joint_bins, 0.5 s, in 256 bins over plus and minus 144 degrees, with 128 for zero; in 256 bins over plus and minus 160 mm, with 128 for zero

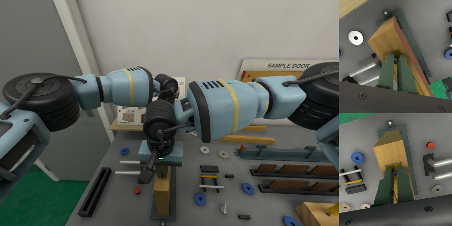R joints 122 9 -101 107 -75 77 -83, 347 32 1059, -1 1 -100, 2 100 1, 8. L joints 118 7 -108 66 -70 81 13, 554 30 1057, 1 -1 -100, -67 -74 0, 8. Torso joints 489. Base. Head 2 35. Camera 140 2 1430, 82 3 -57, 3 -100 0

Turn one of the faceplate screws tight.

133 127 123 128 132 123 183 0 130 127 124 127 132 126 160 52 127 128 128 128 128 128
